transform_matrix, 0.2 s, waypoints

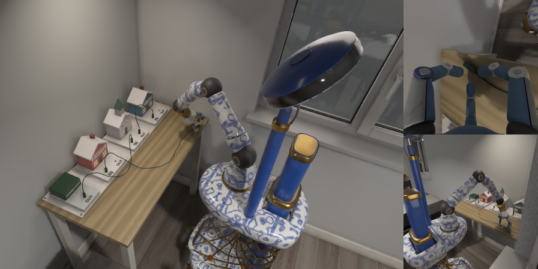R 455 -305 43, -19 -53 -83, 29 77 -56, 30, tips 0 -23 133, 20 11 133, -20 12 133. Base. Camera -133 962 1277, 29 -67 -68, -88 -47 9
matrix: -0.938 0.287 -0.195 0.455 0.347 0.774 -0.530 -0.305 -0.001 -0.564 -0.826 0.043; gripper: 0.030; thumb: 0.000 -0.023 0.133; index: 0.020 0.011 0.133; middle: -0.020 0.012 0.133
base: 0.000 0.000 0.000

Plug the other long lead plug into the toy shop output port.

matrix: -0.939 0.284 -0.192 0.456 0.343 0.776 -0.530 -0.315 -0.001 -0.564 -0.826 0.026; middle: -0.021 0.012 0.132
